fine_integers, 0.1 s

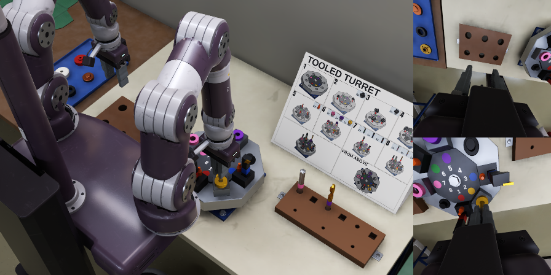R 308 -119 174, -1 -1 -100, 0 -100 1, 9. L 331 273 258, 0 0 -100, 1 -100 0, 45. Base. Camera -343 -682 1362, 46 43 -77, 64 -76 -4
30765,-11877,17423,31343,39,-121,854,33140,27280,25772,31371,90,-23,4482,0,0,0

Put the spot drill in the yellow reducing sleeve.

30727,-11873,16957,31345,45,-131,40,33122,27269,25779,31374,90,-18,4482,2,5,0
